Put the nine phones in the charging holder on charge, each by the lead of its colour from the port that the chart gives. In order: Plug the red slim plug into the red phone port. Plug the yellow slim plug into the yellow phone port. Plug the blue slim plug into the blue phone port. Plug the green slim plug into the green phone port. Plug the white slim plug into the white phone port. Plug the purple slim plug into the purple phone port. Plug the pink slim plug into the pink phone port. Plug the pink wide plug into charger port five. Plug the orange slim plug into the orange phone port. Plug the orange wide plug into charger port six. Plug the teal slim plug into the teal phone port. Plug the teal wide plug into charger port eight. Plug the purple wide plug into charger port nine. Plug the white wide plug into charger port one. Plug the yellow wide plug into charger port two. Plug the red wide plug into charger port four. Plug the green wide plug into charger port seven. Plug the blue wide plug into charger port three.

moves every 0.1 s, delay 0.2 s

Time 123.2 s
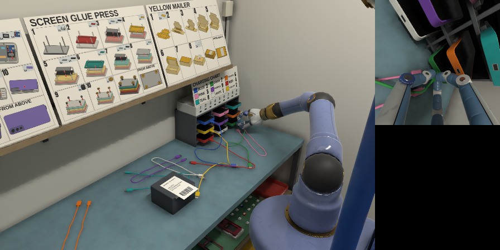C526 R568679619435553554536458584003t500487646i503502641m489506646e620609512

Rt500498500i501501499m499500500
Rt500498500i502501500m499500500
Rt500498500i503502501m498500500
Rt500494500i507504502m495502500
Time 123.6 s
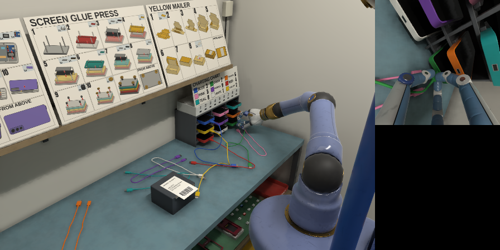C526 R568679619435553554536458583007t500485646i504502641m487508646e621609512

Rt500493500i511506503m492504500
Rt500495500i511506504m494503500
Ri509505503m497502500
Ri508505503
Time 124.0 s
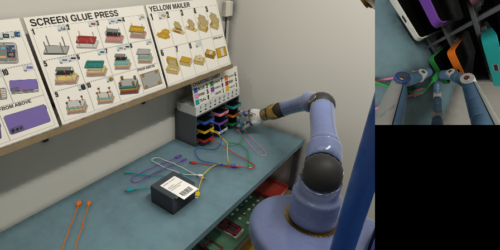C526 R568679619435553554536458584023t500478646i512507644m481511646e621609512

Ri509506503
Ri509506503
Ri509506503
Ri509506503
